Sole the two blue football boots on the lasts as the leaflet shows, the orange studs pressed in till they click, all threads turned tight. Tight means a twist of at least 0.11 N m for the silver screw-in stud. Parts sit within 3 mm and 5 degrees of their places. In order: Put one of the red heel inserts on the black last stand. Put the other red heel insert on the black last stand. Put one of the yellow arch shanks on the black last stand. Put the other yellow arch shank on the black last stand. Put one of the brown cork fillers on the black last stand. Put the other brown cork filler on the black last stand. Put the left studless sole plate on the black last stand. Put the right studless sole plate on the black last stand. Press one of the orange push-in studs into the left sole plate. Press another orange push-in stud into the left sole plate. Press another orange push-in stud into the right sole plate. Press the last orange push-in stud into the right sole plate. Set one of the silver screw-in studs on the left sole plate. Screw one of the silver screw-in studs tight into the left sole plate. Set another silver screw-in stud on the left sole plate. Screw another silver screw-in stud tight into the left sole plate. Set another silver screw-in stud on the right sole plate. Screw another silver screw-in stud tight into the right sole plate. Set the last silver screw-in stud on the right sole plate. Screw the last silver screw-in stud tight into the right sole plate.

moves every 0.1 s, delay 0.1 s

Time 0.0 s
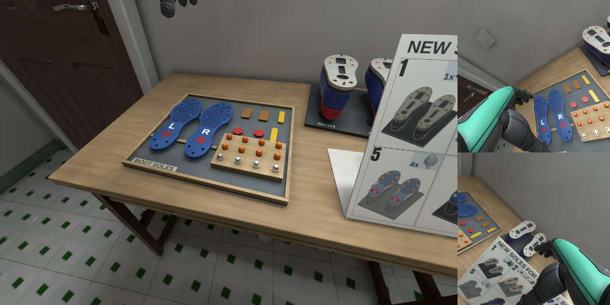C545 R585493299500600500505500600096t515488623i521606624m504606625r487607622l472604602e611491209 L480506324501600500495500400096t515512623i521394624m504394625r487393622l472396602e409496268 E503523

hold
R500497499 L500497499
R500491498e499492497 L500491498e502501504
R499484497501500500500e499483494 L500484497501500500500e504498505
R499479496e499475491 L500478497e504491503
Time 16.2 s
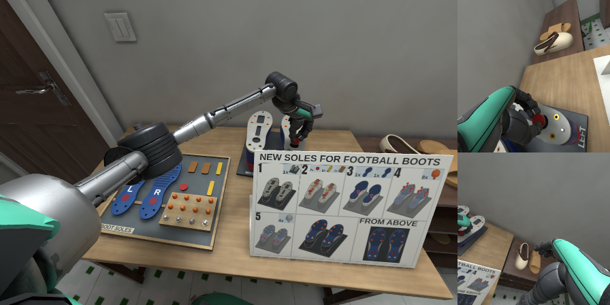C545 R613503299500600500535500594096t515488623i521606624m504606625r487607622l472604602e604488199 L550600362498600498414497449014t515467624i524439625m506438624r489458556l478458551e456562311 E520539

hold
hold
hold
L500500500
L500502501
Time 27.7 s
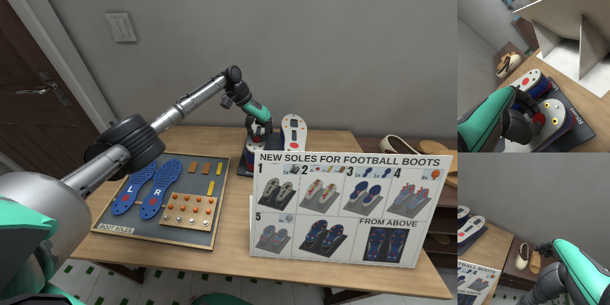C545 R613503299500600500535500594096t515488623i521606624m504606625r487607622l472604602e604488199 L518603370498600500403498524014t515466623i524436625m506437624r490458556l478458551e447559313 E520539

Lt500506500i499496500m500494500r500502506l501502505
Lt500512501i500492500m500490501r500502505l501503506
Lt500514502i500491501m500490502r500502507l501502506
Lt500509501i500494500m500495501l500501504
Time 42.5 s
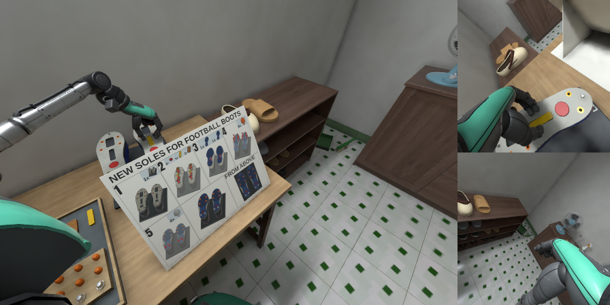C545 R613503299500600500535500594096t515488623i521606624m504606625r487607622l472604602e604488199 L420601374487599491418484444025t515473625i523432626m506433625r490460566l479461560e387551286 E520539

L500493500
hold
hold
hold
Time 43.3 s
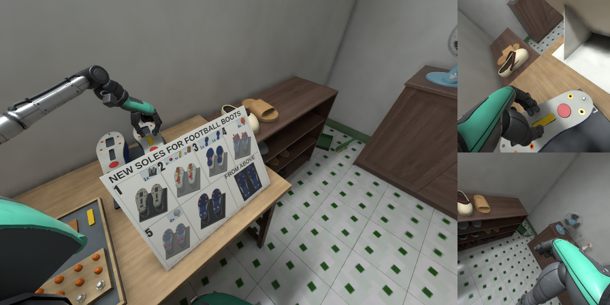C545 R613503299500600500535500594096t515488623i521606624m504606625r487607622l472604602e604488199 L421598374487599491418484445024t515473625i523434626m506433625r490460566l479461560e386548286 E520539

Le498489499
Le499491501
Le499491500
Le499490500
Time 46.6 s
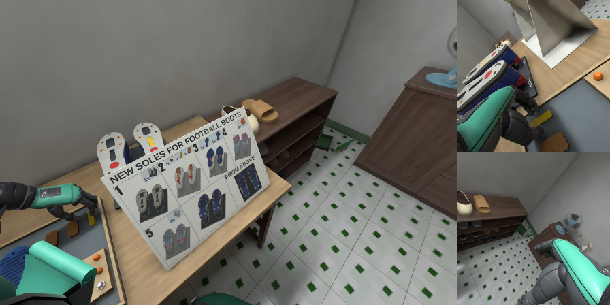C545 R613503299500600500535500594096t515488623i521606624m504606625r487607622l472604602e604489199 L378629312499600499420498440024t515473625i523434626m506433625r490460566l479461560e372540230 E520539

hold
hold
hold
L500500501
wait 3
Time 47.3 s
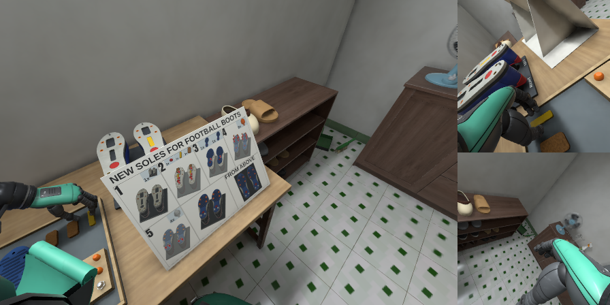C545 R613504299500600500535500594096t515488623i521606624m504606625r487607622l472604602e604489199 L378629313499600499420498440024t515473625i523434626m506433625r490460566l479461560e372540230 E520539

L500507500
L500515500500499500500
L500515500
L500510500
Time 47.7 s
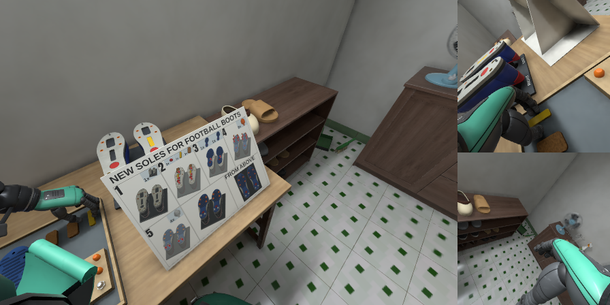C545 R613504299500600500535500594096t515488623i521606624m504606625r487607622l472604602e604489199 L378633313499600499421498439024t515473625i523434626m506433625r490460566l479461560e372541231 E520539

L500505500
hold
hold
Lt500496500i500504500m500503500
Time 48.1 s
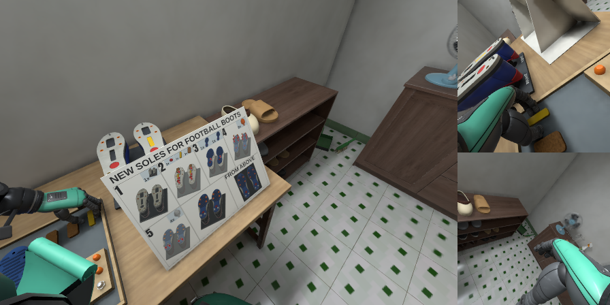C545 R613504299500600500535500594096t515488623i521606624m504606625r487607622l472604602e604489199 L378634313499600499421499439024t515473625i523434626m506434625r490460566l479461560e372542232 E520539

Lt500494500i500506500m500505500
Lt500494500i500506500m500505500
Lt500494500i500507500m500505500
Li500507500m500505500
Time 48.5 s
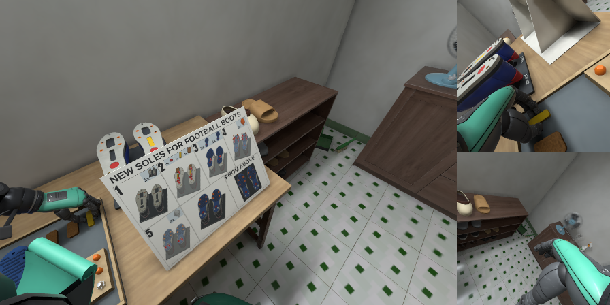C545 R613504299500600500535500594096t515488623i521606624m504606625r487607622l472604602e604489199 L378634313499600499421499439014t515468625i524438626m506438625r490460566l479461560e372542232 E520539

Lt500496499i500503499m500501500
Lt501490497i499505498m500503498r500500498l500500498
Lt501484495i499506497m500505497r500500497l501500497
Lt502484494i499508497m500506497
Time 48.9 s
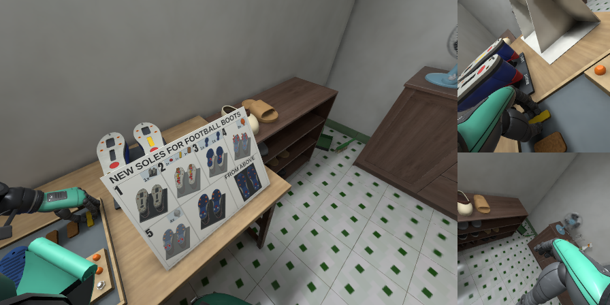C545 R613504299500600500535500594096t515488623i521606624m504606625r487607622l472604602e604489199 L378634313499600499421499439012t515467625i524440626m506439626r490460565l478461559e372542232 E520539

L499500499t502483495i498510497m499508497r500500497l501499497
L500498499r500500497
L500497499t502484495l501500498
L500497500r500500497l500500498
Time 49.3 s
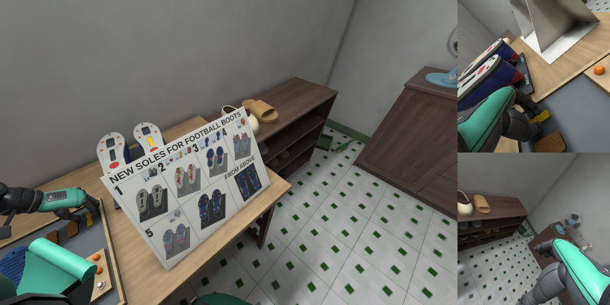C545 R613504299500600500535500594096t515488623i521606624m504606625r487607622l472604602e604489199 L378634313499600499421498439009t515465625i523442626m506441625r490460561l479460555e372542232 E520539

L499498500
L500496500m500505498r500500497l500500498
L500493500
L500489500t502487495r500499498l500499498
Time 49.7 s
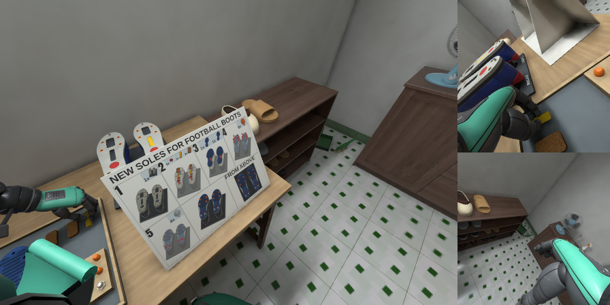C545 R613503299500600500535500594096t515488623i521606624m504606625r487607622l472604602e604489199 L378632313499600499421498439003t515461624i523444625m506443624r491460559l479460553e372541231 E520539

L501478502
L502467505
L503459511499501501500r499499499l500499499
L505455517
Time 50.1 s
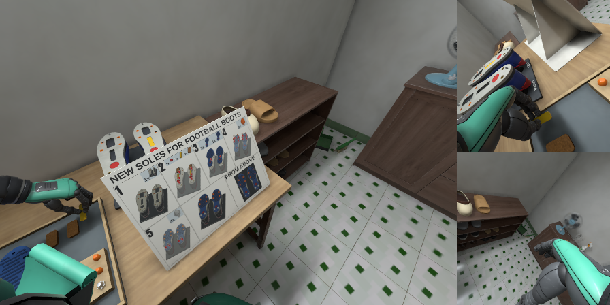C545 R613503299500600500535500594096t515488623i521606624m504606625r487607622l472604602e604489199 L378622314498600499421498439003t515461624i523444625m506443624r491459557l479459552e372538229 E520539

L508455523499501501500
L509458527498502502500r500498499l500499500
L512466535498503503500
L514476542498503503500e497503540
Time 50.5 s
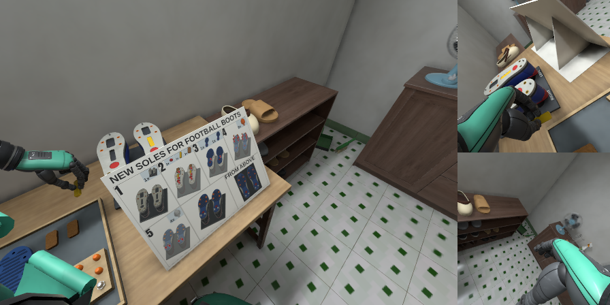C545 R613503299500600500535500594096t515488623i521606624m504606625r487607622l472604602e604489199 L382603324496600497419495441003t515461624i523444625m506443624r490458556l478458551e372533233 E520539

L515487547497503503500
L515495549497503504500
L516499548498504504500
L515500544499503504500
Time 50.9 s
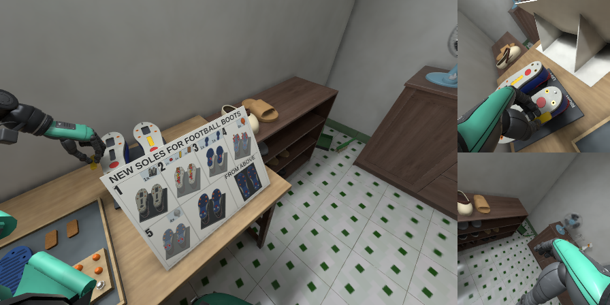C545 R613503299500600500535500594096t515488623i521606624m504606625r487607622l472604602e604488199 L388597344491599493417488446003t515461624i523444625m506443624r490457556l478458551e372534252 E520539

L511504532499502503500
L506508520499502502500
L502506509
L501502502501500501500
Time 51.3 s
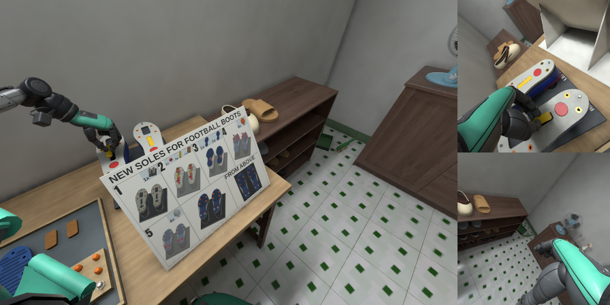C545 R613503299500600500535500594096t515488623i521606624m504606625r487607622l472604602e604488199 L392599357487599491415484449003t515461624i523444625m506443624r490457556l478458551e375536268 E520539

hold
hold
L499504501500497500500
L499509502500495500500
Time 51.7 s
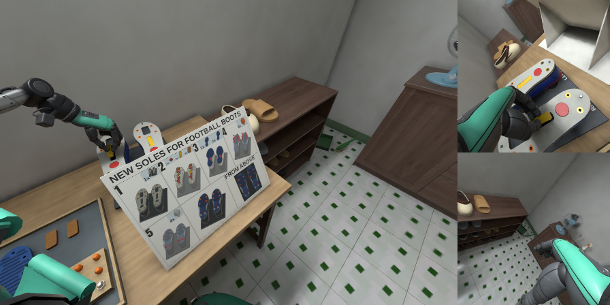C545 R613503299500600500535500594096t515488623i521606624m504606625r487607622l472604602e604488199 L392600357487599492416484448003t515461624i523444625m506443624r490457556l478458551e376536269 E520539

L499509501500496500500
L500506500
L500503499
hold
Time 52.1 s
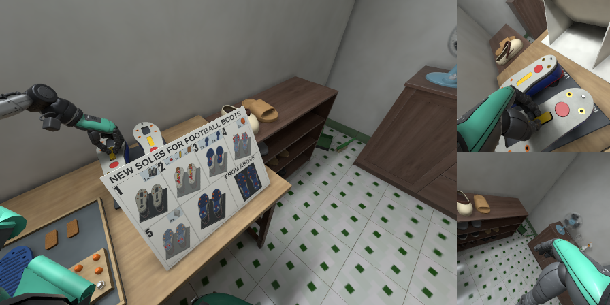C545 R613503299500600500535500594096t515488623i521606624m504606625r487607622l472604602e604488199 L392603357487599491418484444003t515461624i523444625m506443624r490457556l478458551e376536269 E520539

L499500499
L499500498
L499500498
L499500499t502490496i500505498m500504498
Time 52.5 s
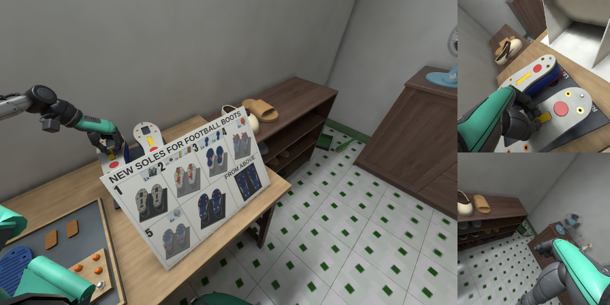C545 R613503299500600500535500594096t515488623i521606624m504606625r487607622l472604602e604488199 L392603356487599491418484444003t515461624i523444625m506443624r490457556l478458551e375536268 E520539

Lt501497499i500502499m500501499
Lt500501500i500499500m500499500
Lt500501500m500498500
Lt500503500i499498500m500497500
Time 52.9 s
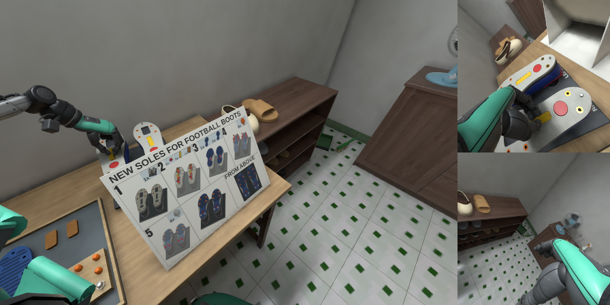C545 R613503299500600500535500594096t515488623i521606624m504606625r487607622l472604602e604488199 L392603356487599491418484444004t515462624i523443625m506442624r490457556l478458551e375536268 E520539

Lt500503500i500497500m500497500
Lt500507500i500493500m500494500r500501501l500501501
Lt500508500i500492500m500494501r500501502l500500503
Li500493500r500502506l500501504
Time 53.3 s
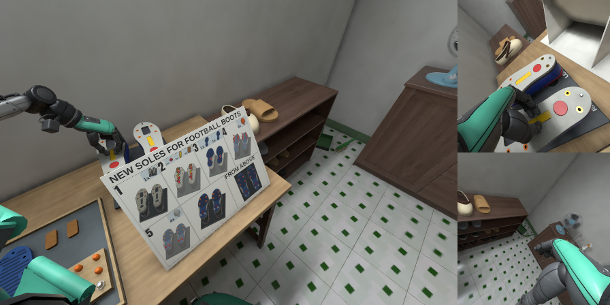C545 R613503299500600500535500594096t515488623i521606624m504606625r487607622l472604602e604488199 L392603356487599491418484444014t515467624i523439625m506437624r490458556l478458551e375536268 E520539

Lt500504501i501494501r500501504l501502506
L500499500t500502501r500501507
L500495501i501496500l500501502
L501491501i501497500r500501503l500500502
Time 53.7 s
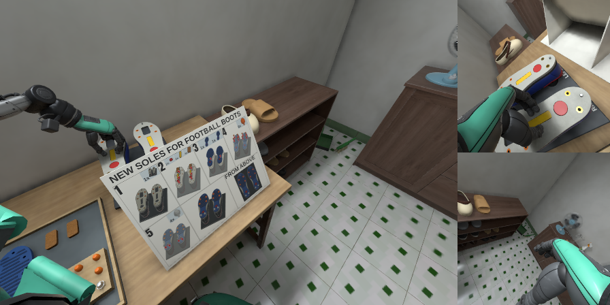C545 R613503299500600500535500594096t515488623i521606624m504606625r487607622l472604602e604488199 L392603356487599491418484444024t515472625i524433626m506434625r490459563l478460557e375536268 E520539

L501488501i500501500r500500502
L501489500
L500493500r500500501
Ll501501501
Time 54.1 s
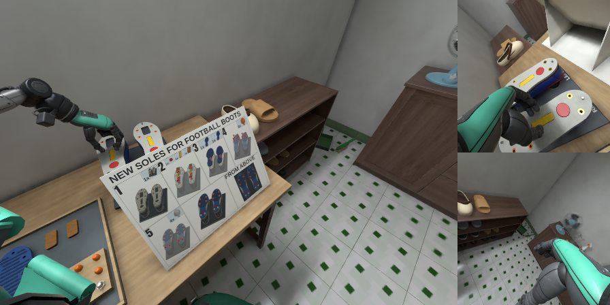C545 R613503299500600500535500594096t515488623i521606624m504606625r487607622l472604602e604488199 L392599357487599491418484444024t515472625i524433626m506434625r490460566l478460559e375536268 E520539

hold
hold
L496498491t500505500i500495500m500495500
L491496480501499499500t500506500m500494500
L485496468502499498500i500495500
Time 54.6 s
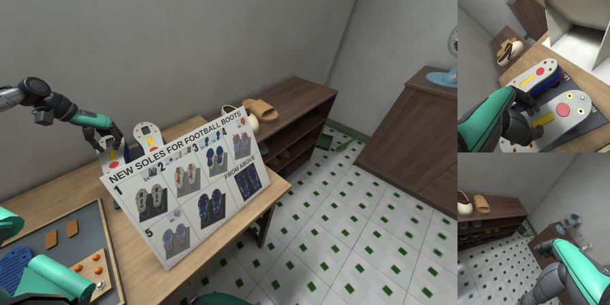C545 R613503299500600500535500594096t515488623i521606624m504606625r487607622l472604602e604488199 L391598355487599491418484444025t515473625i524432626m506433625r490460566l479461560e375535266 E520539

L482498459502499497500e491497458
L480501455502499497500m500499500
L480505455502499496500
L481511455501499496500
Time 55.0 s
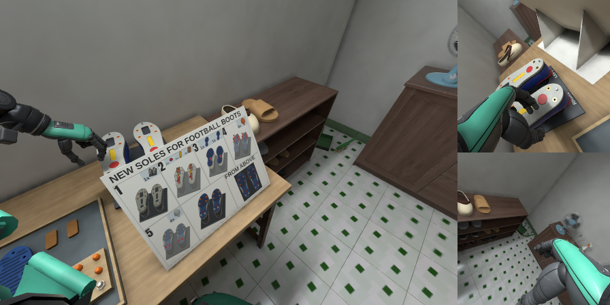C545 R613503299500600500535500594096t515488623i521606624m504606625r487607622l472604602e604488199 L384597340490599495419489443035t515478625i524428626m506428625r490460566l479461560e371534249 E520539

L481516457501499497500
L482522460501499498500
L483527462501500498500
L484530464501500497500
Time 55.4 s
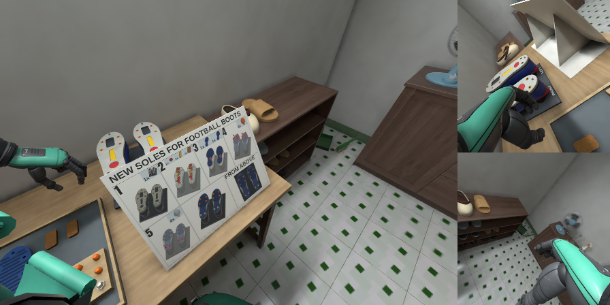C545 R613503299500600500535500594096t515488623i521606624m504606625r487607622l472604602e604488199 L376604321494600497419494441036t515478625i524428626m506428625r490460566l479461560e372533232 E520539

L485532466501499497500e505512478
L488535472501499498500
L491536480
L494530489
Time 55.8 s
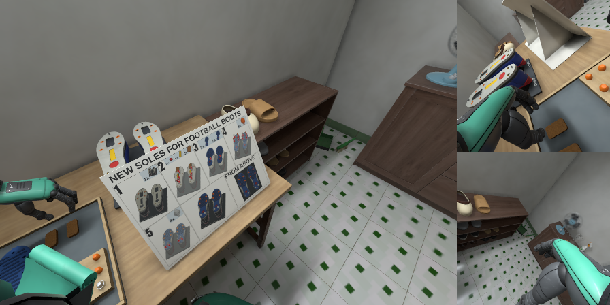C545 R613503299500600500535500594096t515488623i521606624m504606625r487607622l472604602e604488199 L370618307498600499420498440036t515478625i524428626m506428625r490460566l479461560e374537224 E520539

L498521496500500500500
L500511499
hold
hold
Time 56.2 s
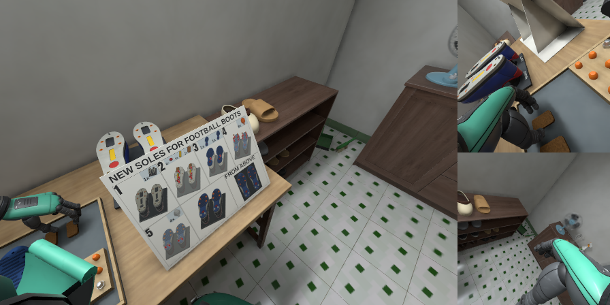C545 R613503299500600500535500594096t515488623i521606624m504606625r487607622l472604602e604488199 L369628304499600499420498440036t515478625i524428626m506428625r490460566l479461560e374541224 E520539

hold
L500508500
L500515500
L501515501
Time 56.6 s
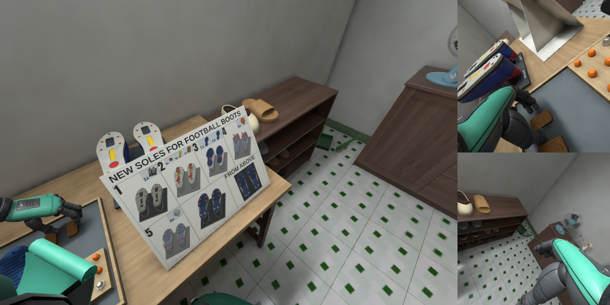C545 R613503299500600500535500594096t515488623i521606624m504606625r487607622l472604602e604488199 L369631304498600499420498440036t515478625i524428626m506428625r490460566l479461560e373541225 E520539

L500510500
L500505500
hold
hold
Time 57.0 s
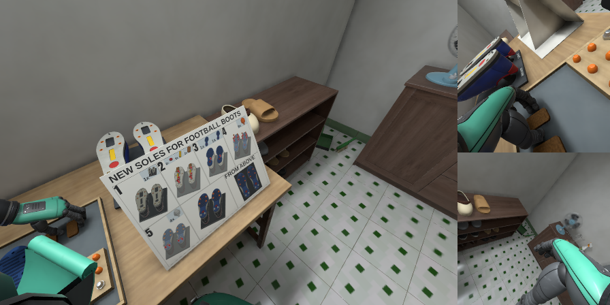C545 R613503299500600500535500594096t515488623i521606624m504606625r487607622l472604602e604488199 L369634305499600499420498440036t515478625i524428625m506428625r490460566l479461560e373543226 E520539

Lt500496500i500503500m500502500
Lt500494500i500505500m500505500
Lt500494500
Lt500494500i500506500m500505500
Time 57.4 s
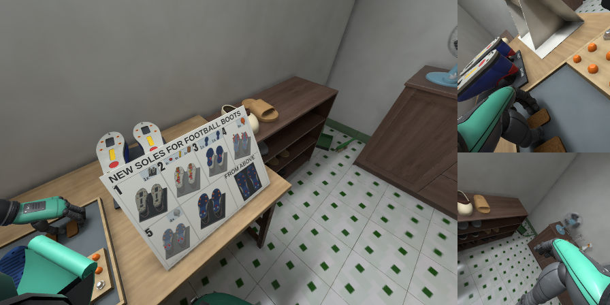C545 R613503299500600500535500594096t515488623i521606624m504606625r487607622l472604602e604488199 L369634305499600499420499440029t515474625i524430626m506431625r490460566l479461560e373543226 E520539

Lt500495500i500506500m500505500
Lt500500499i500506500m500499500
Lt500496498i499503499m500501499
Lt501490497i499504498m500504498r500500498l500499498
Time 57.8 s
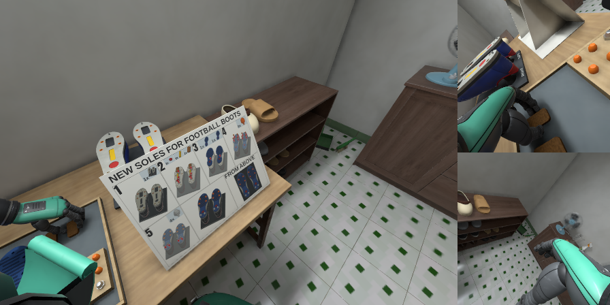C545 R613503299500600500535500594096t515488623i521606624m504606625r487607622l472604602e604488199 L369634305499600499420499440026t515473625i524433626m506432626r490460566l479461560e373543226 E520539

Lt501484496i499506498m500507498r500500497l500500497
Lt502484496i499508498l501500497
Lr500500497l501500497
L500500499t501486496m499507498r500500497
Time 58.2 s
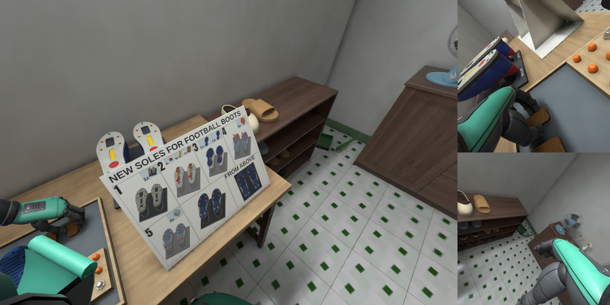C545 R613503299500600500535500594096t515488623i521606624m504606625r487607622l472604602e604488199 L369634305499600499420498440023t515471624i524433625m507433625r490460563l479461557e373543226 E520539

L500498499l500500498
L499497499r500500497l500500498
L499497499
L500497500r500500497l500499498
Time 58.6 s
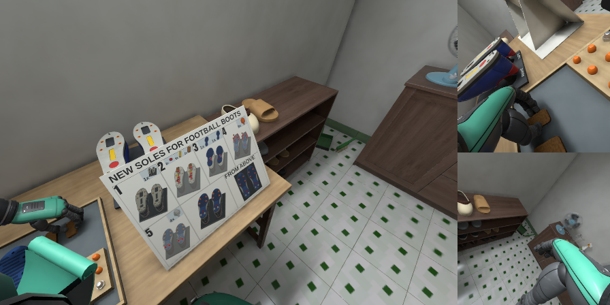C545 R613503299500600500535500594096t515488623i521606624m504606625r487607622l472604602e604488199 L369633304498600499420498440017t515467623i524436625m506435625r490460560l479461554e373543226 E520539

L500495500
L500491500t502488497r500499498l500499498
L501484501
L504472508
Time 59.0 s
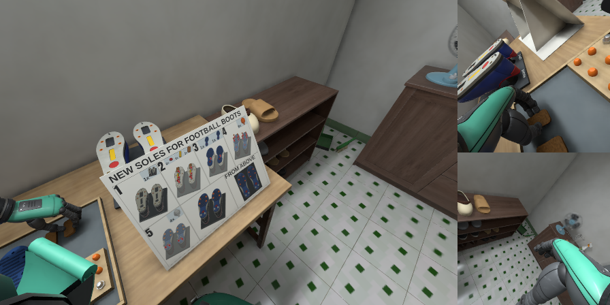C545 R613503299500600500535500594096t515488623i521606624m504606625r487607622l472604602e604488199 L369630304498600499420498440016t515467623i524436625m506436625r491460558l479460552e373542225 E520539

L507463516i499506498m500506498r499499499l500499499
L512460525500501500500
L515461532
L517463536500501500500t502487496i499505499m500505499r500498499
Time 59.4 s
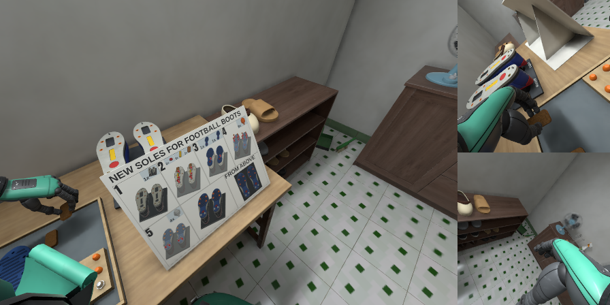C545 R613503299500600500535500594096t515488623i521606624m504606625r487607622l472604602e604488199 L373615312498600500419498441016t515467624i523437625m506436624r490459557l478459551e373537226 E520539

L518465538500501499500
L520469541500501499500
L521476544500501500500
L522485547500502500500
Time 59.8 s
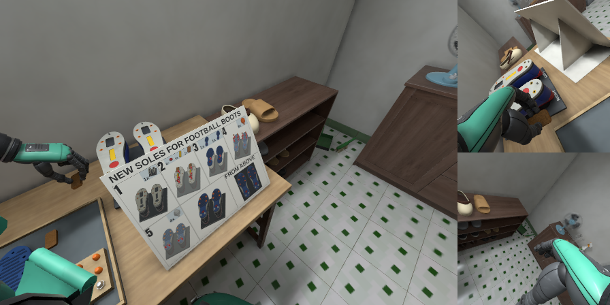C545 R613503299500600500535500594096t515488623i521606624m504606625r487607622l472604602e604488199 L381600329499600499418499442016t515467624i523437625m506436625r490457556l478458551e371534236 E520539

L523492549
L524497550501502500500
L524499549
L524500549501501501500
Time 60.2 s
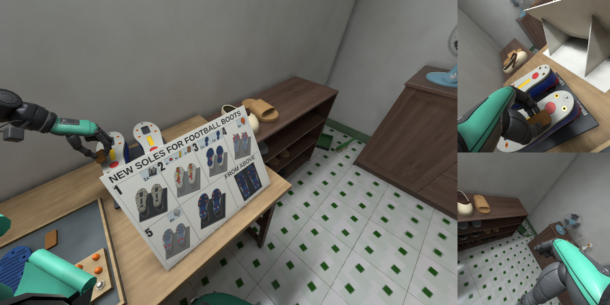C545 R613503299500600500535500594096t515488623i521606624m504606625r487607622l472604602e604488199 L391597350499600499417499445016t515467624i523437625m506436625r490457556l478458551e372535255 E520539

L524500549501501501500
L524500550501502500500
L523500550
L522501549501501501500
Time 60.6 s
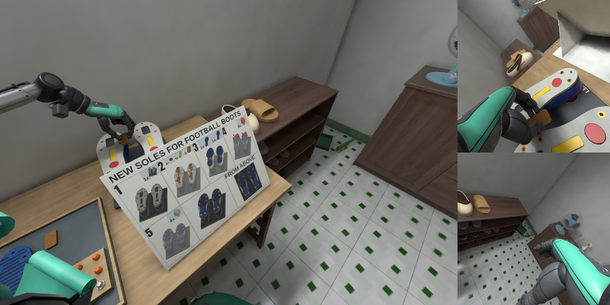C545 R613503299500600500535500594096t515488623i521606624m504606625r487607622l472604602e604488199 L401597372500600499416499446016t515467624i523437625m506436625r490457556l478458551e379537277 E520539

L521501545501502501500e536503546
L516505534
L510507522
L503507510
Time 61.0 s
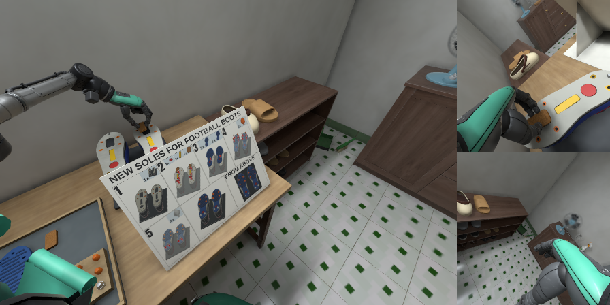C545 R613503299500600500535500594096t515488623i521606624m504606625r487607622l472604602e604488198 L410599388499600499414499448016t515467624i523437625m506436625r490457556l478458551e393539296 E520539

L500502504
hold
hold
L499504500500499500500
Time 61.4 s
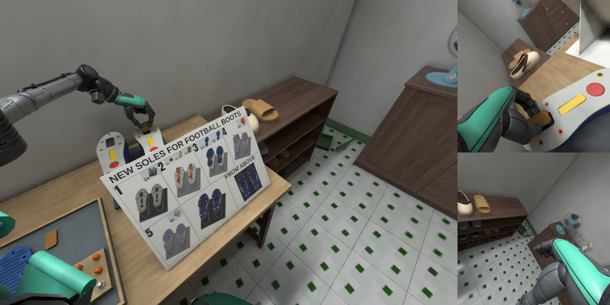C545 R613503299500600500535500594096t515488623i521606624m504606625r487607622l472604602e604488199 L410600390499600500415499448016t515467624i523437625m506436625r490457556l478458551e397540299 E520539

L499507500t503486495i500505499
L499507500500499500500
L500505500
L500503500
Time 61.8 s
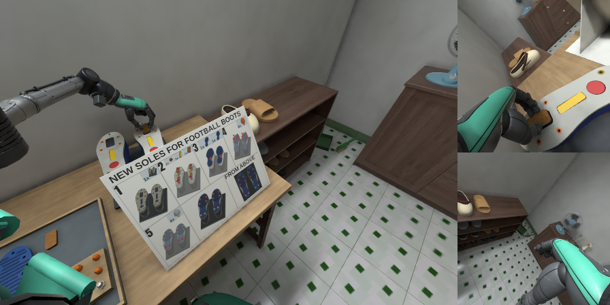C545 R613503299500600500535500594096t515488623i521606624m504606625r487607622l472604602e604488199 L410602390499600500415499447016t515467624i524436625m506436625r490457556l478458551e397541299 E520539

hold
L499500499
L498501498
L498501499
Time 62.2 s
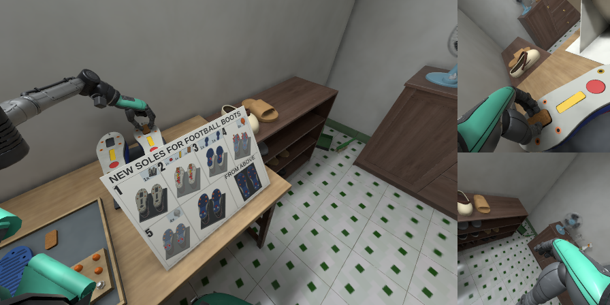C545 R613503299500600500535500594096t515488623i521606624m504606625r487607622l472604602e604488199 L410603390499600500415499447016t515467624i524436625m506436625r490457556l478458551e397542299 E520539

L499501500t501490497i499504499m500504499
Lt500496499i500501500m500501500
Lt500501500i500499500m500499500
Lt500502500i500499500m500499500
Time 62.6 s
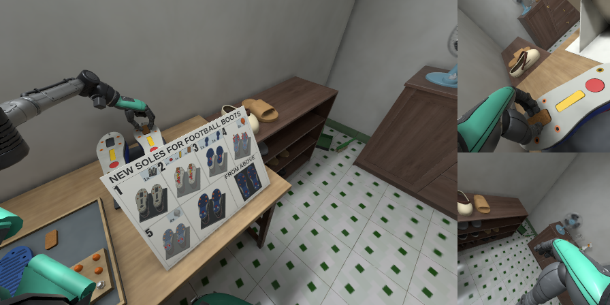C545 R613503299500600500535500594096t515488623i521606624m504606625r487607622l472604602e604488199 L409604390499600500415499447017t515467624i524436626m506435625r490457556l478458551e397542299 E520539

Lt500502500i500498500m500498500
Lt500503500i500497500m500497500
Lt500507500i500494500m500494500r500501501l500501501
Lt500509501i500493500m500494500r500501502
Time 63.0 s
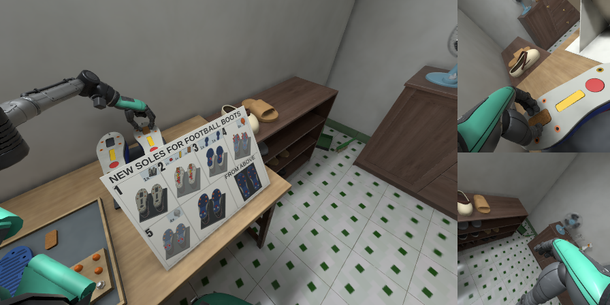C545 R613503299500600500535500594096t515488623i521606624m504606625r487607622l472604602e604488199 L409604390499600500415499447022t515470624i524433625m506433625r490457556l478458551e397542299 E520539

Lm500496500r500502506l501502505
Lr500501504l501501504
Lt500502500
Lr500502503l500499503
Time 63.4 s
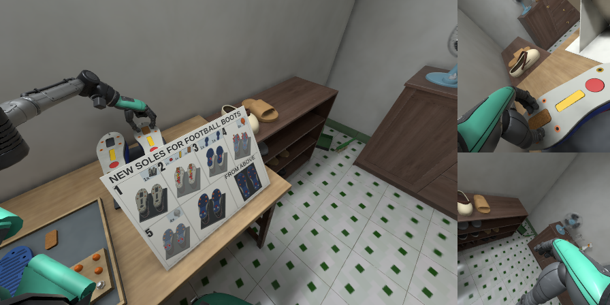C545 R613503299500600500535500594096t515488623i521606624m504606625r487607622l472604602e604488199 L409604390499600500415499447036t515478625i524427625m506428625r490459561l479460555e397542299 E520539

L500499500r500502503l500500503
L500495500r500501503
L501490500i499501500r500500502
L501488500l500500501
L500489500r500499501
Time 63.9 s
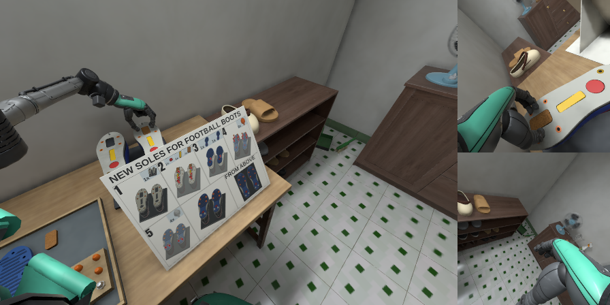C545 R613503299500600500535500594096t515488623i521606624m504606625r487607622l472604602e604488199 L409602390499600500415499447036t515478624i524427625m506428625r490461564l478460558e397541299 E520539

L500493500r500499501
Ll501501501
hold
hold
